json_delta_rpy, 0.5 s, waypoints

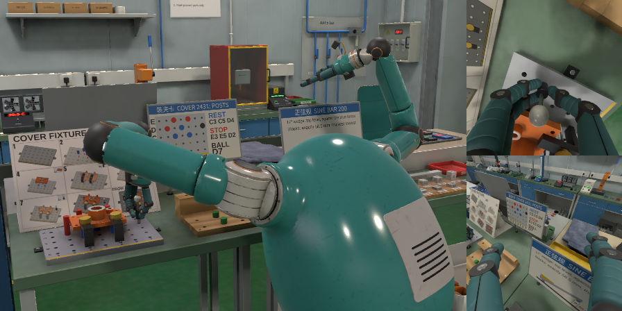R 405 -424 403, 88 21 -42, 28 -96 11, 126, tips 0 -75 146, 12 74 147, -12 74 147. L 572 174 49, 5 2 -100, -100 -7 -5, 7, tips 0 13 145, 12 -12 146, -12 -11 146. Base. Camera -642 956 547, 70 -67 -23, -70 -72 -1

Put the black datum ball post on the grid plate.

{"right": {"position": {"x": 0.0, "y": -0.1, "z": -0.2}}, "left": {"position": {"x": 0.0, "y": 0.0, "z": -6.0}, "rotation": {"roll": 0.0, "pitch": 0.0, "yaw": 0.1}, "grip": 0.00, "thumb": {"thumb_x": 0.0, "thumb_y": -9.9, "thumb_z": -4.0}, "index": {"index_x": 0.0, "index_y": 7.9, "index_z": -2.9}, "middle": {"middle_x": 0.0, "middle_y": 7.9, "middle_z": -3.0}}, "base": {"forward": 0.0, "left": -0.2, "turn_left": 0.0}}
